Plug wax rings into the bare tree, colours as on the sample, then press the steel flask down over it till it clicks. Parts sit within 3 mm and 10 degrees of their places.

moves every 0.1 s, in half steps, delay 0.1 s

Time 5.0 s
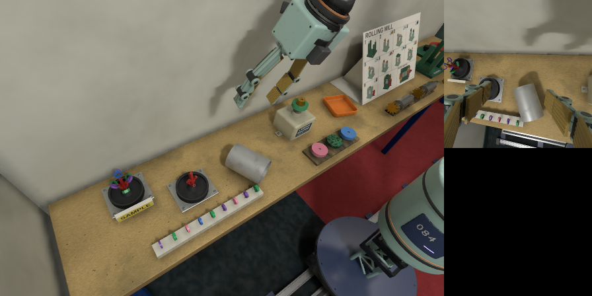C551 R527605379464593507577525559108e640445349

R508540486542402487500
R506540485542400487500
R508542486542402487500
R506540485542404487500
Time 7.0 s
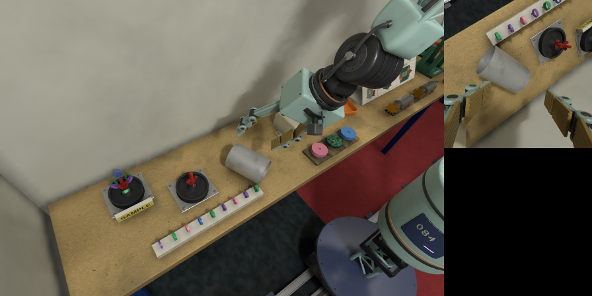C551 R532633369459588523409458499108e620453343

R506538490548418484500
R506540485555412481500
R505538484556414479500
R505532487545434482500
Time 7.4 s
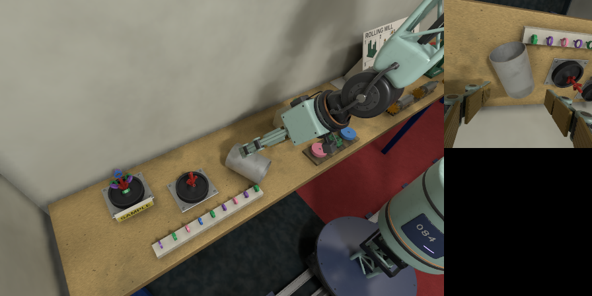C551 R533641366454584528426481436108e612457340

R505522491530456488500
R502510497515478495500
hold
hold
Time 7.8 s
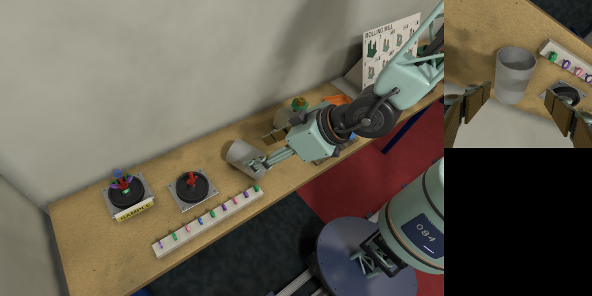C551 R534644365451582531447500415108e605461337

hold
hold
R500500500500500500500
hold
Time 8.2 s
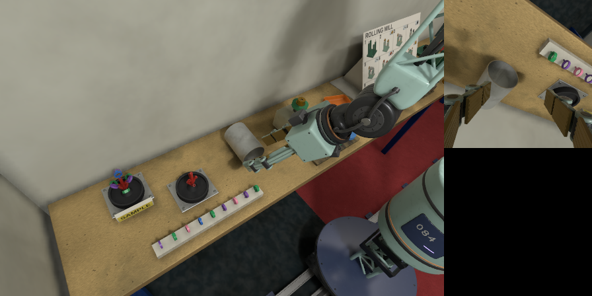C551 R534644365452582531446500416108e605461338

hold
R490502490490510497460
R478502478481520493460
R472502472479524492460
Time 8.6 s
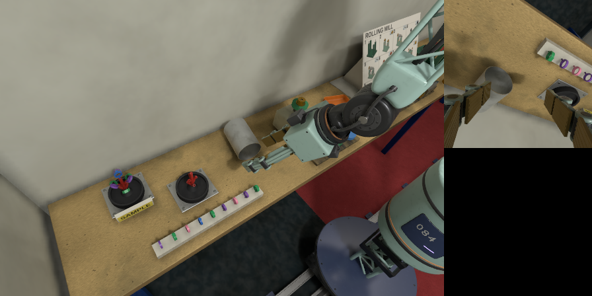C551 R533645364454584529442497418108e605461337

R476500474481522493460
R477500475482520494460
R479500481484518495460
R482500483486516496468
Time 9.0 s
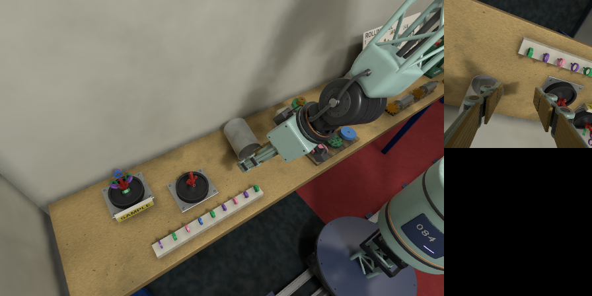C551 R528645358463589525430490429058e605461336

R485500486489514496500
R486498485489512496500
R486500485489512496500
R486500487490512497500
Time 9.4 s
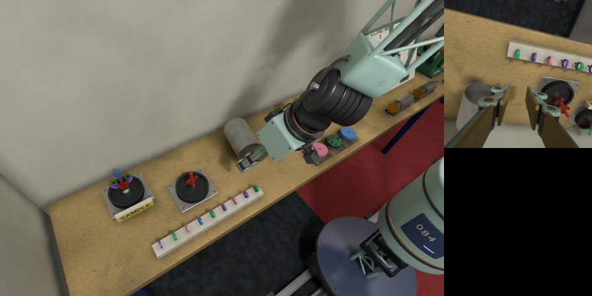C551 R524645355468592521423487438033e604461336

R486500487490512497500
R485500486490514497500
R486502485489516496500
R482502483489518496500
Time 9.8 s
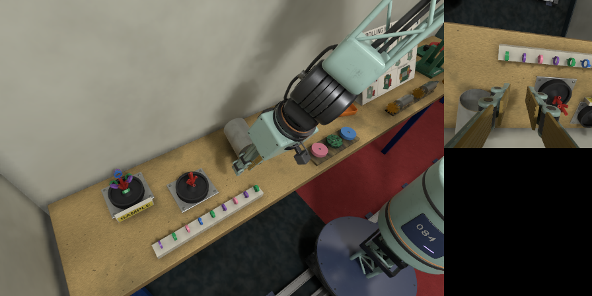C551 R522645353472594518417486445033e603462336

R480502479487520495500
R476502474484524495500
R470504469480530495500
R463504464477536496500
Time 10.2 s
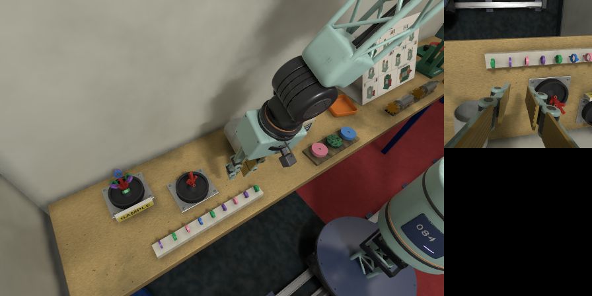C551 R517645347479597513409485462033e600464335

R453506454471544497500
R448508446468552500500
R444506444464556502500
R444506444462556506500
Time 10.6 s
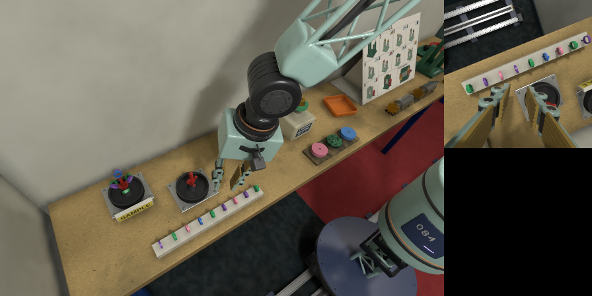C551 R507647338483599500401483498033e594469336

R449506449463554511500
R458504457468546511500
R466504466472536512500
R471504474474528513500
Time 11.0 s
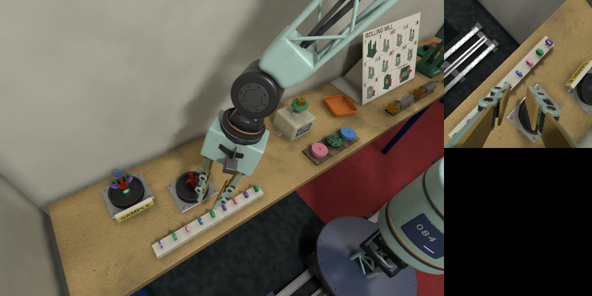C551 R497648327476596486409482537033e589472337

R478502478477524512500
R481500482480522511500
R481500482481520510500
R482502483482520508500
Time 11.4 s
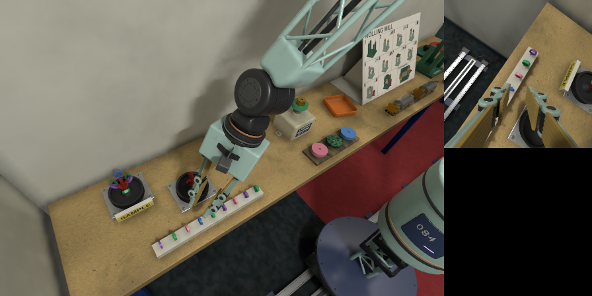C551 R492648323465591477418483555033e588474339

R483502481482520508500
R483502481481520510500
R479504481479520509500
R477504480476520509500
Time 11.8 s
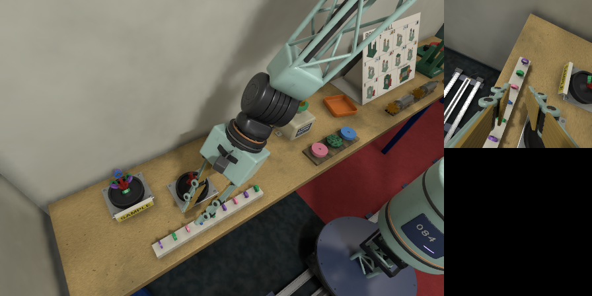C551 R489649319457586472428486568033e586475339

R475510476473522510500
R467520469471524511500
R460534465472524509500
R462546471480516507500
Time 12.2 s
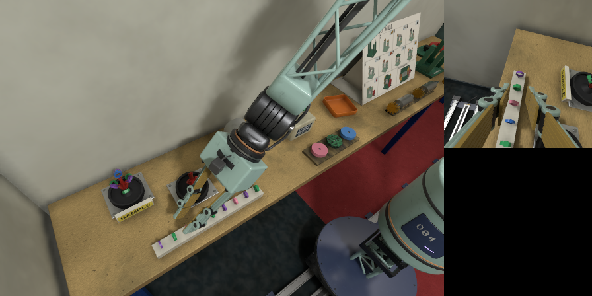C551 R483652313447577464440496580033e581480340

R471546478
R479542485
R485536486
R491520492
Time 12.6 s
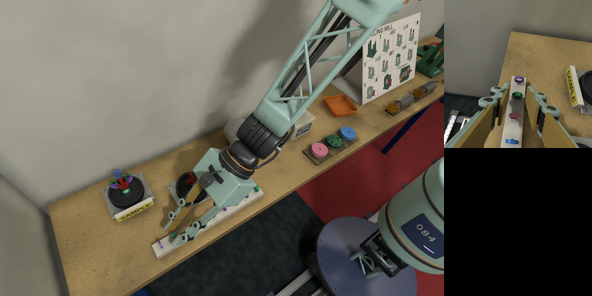C551 R477661309444574462444500583033e571490339

hold
hold
hold
R500500500500500500488
hold
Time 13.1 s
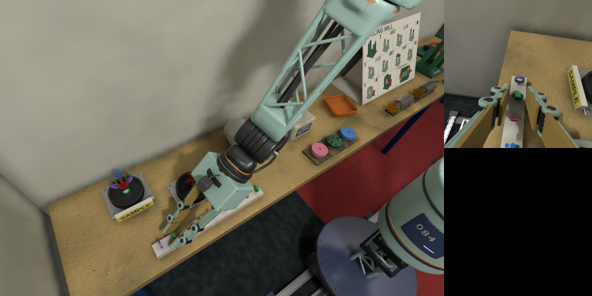C551 R476663308444573462444500583033e569492338

hold
hold
R500496500
R500486500
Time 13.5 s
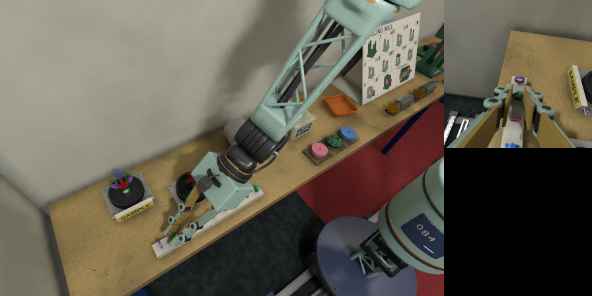C551 R476663308444573462444500583021e569492338

R500474500
R500466500
R501462503
R499460513501504494500
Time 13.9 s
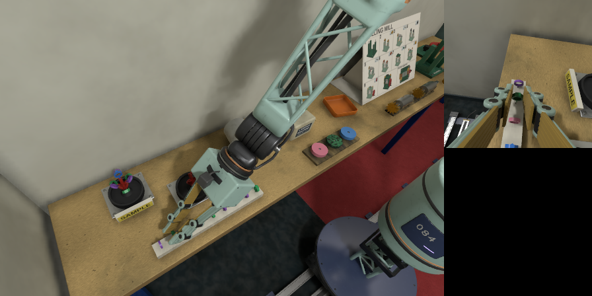C551 R476658308443573462444500583021e572489338

R498460524501506487500
R496474530504508481500
R493488535505510480500
R494496534504512481500
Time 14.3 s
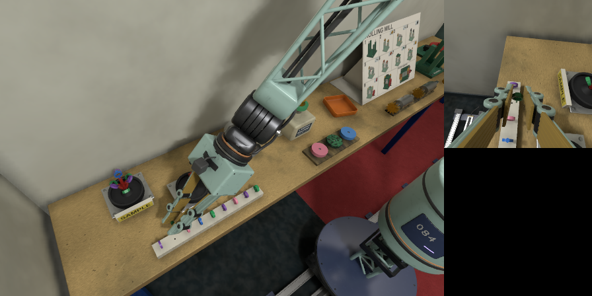C551 R476651312448578465448503585021e578482339

R494494534506512482500
R495496529506510485500
R496494528506508485500
R495496529505510484500
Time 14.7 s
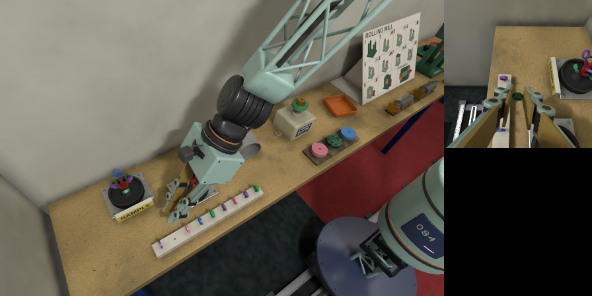C551 R475650319456585471455507589021e579481340

R497496529505510484500
R497498529506510485500
R495496532506512485500
R496496535507514483500
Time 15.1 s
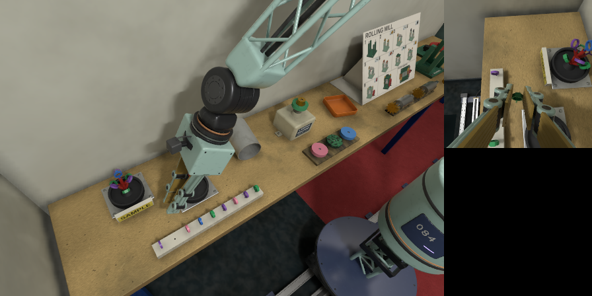C551 R474649325463590476461508592021e579481341

R495496541508514482500
R494496543510516478500
R493494552514520476500
R492492562516522472500
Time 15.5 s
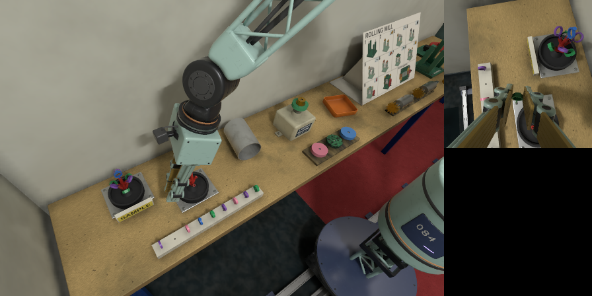C551 R472648333473595484472508596021e578483341

R494500566519524472500
R500520560517522475500
R506540541515516483500
R511544520509508492500
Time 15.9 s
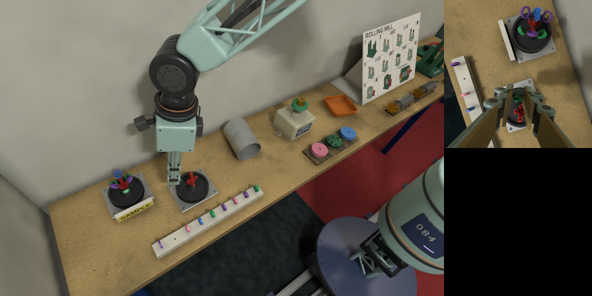C551 R471648346490599497488502599021e571490342

R511536504
R508518498
hold
hold
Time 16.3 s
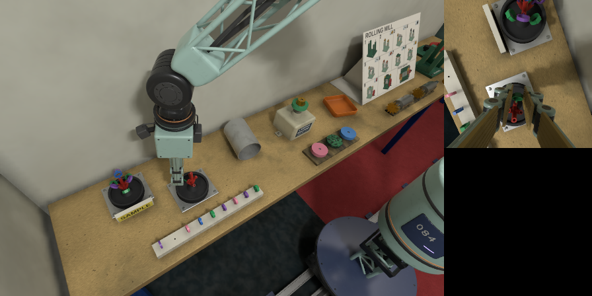C551 R473655348494600501492499600022e568494342

hold
hold
hold
R501502498
R505506499
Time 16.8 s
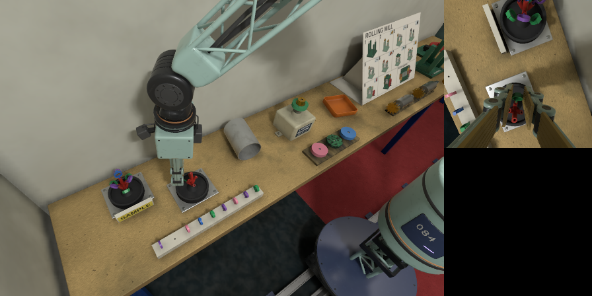C551 R473655348494600501492498600021e568494342

R510512499
R511514502
R511514502
hold
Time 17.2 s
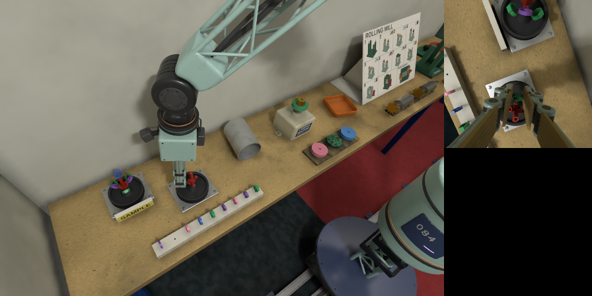C551 R475657348494600501492498600022e568494342

R503502499
hold
hold
hold
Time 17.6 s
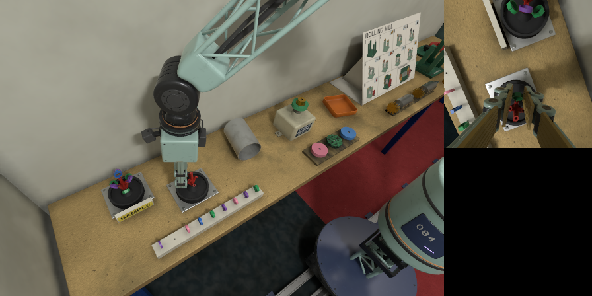C551 R476658348494600501492498600022e568494342

R502502501498500499512
hold
hold
hold
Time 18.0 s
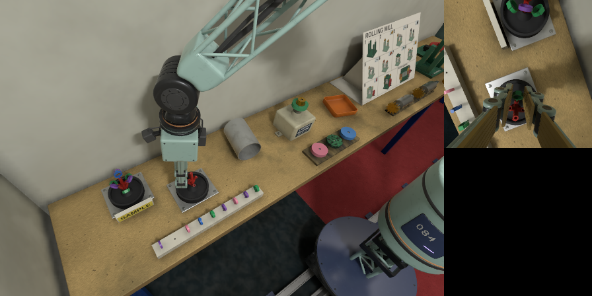C551 R476658348494600500492499600023e568494342

hold
hold
R498494499
R496484500
R496472500
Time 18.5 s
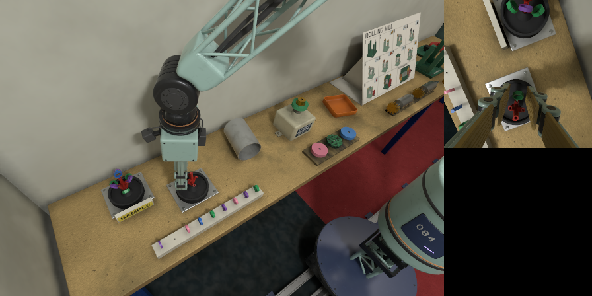C551 R476657348494600500492499600034e568494342

R496466500
R495460497500504500500
R498450496499512502500
R510442490493532505500
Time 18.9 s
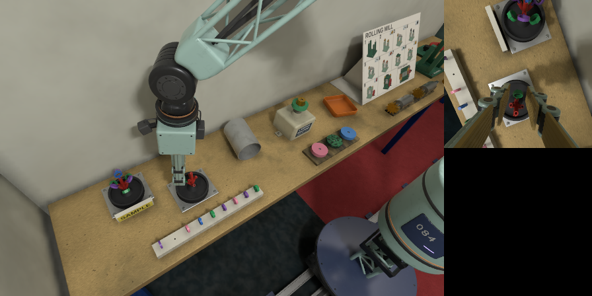C551 R475651348494600500493499600034e570491342

R527436481484562512500
R538442474476588514500
R546454469469598514500
R546474469463600511500
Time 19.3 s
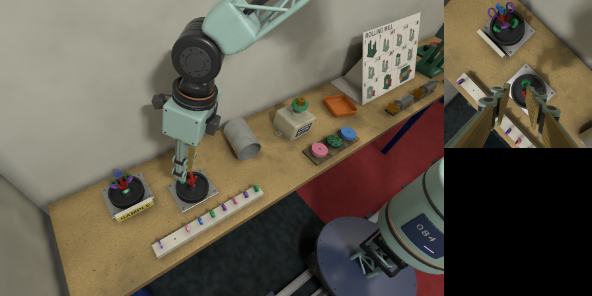C551 R480638344484598494541513590034e581479342

R548488470459598506500
R541498473459588504500
R533506480462574501500
R528510484468562500500
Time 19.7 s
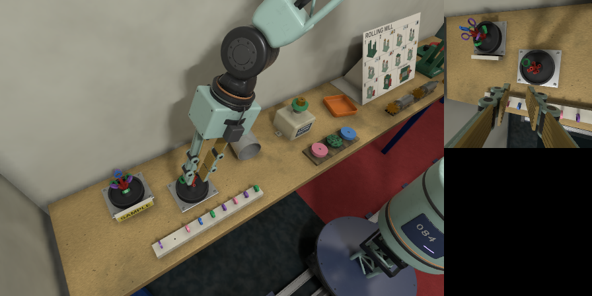C551 R489635338469594483585535539034e593469344

R525514485469554498500
R524516486471548497500
R520516489471544497500
R520516489471542497500
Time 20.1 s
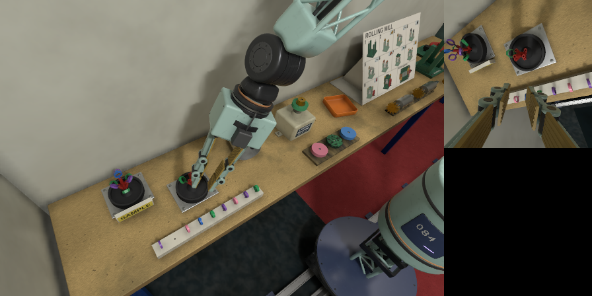C551 R495638335462590477592538496034e596467345

R520518489471542497500
R520520489470542496500
R521522487468542495500
R524528486465546493500
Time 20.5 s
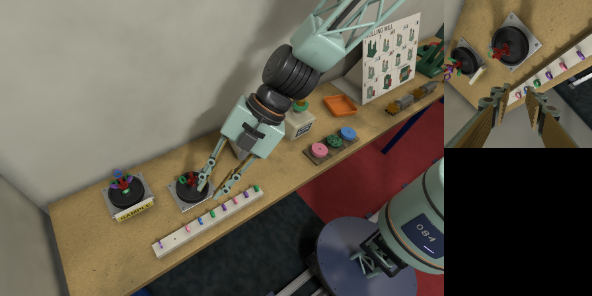C551 R499642332456585472586531460034e596468347

R527532486460550493500
R522538485458552492500
R515550483458550492500
R503558479466538494500
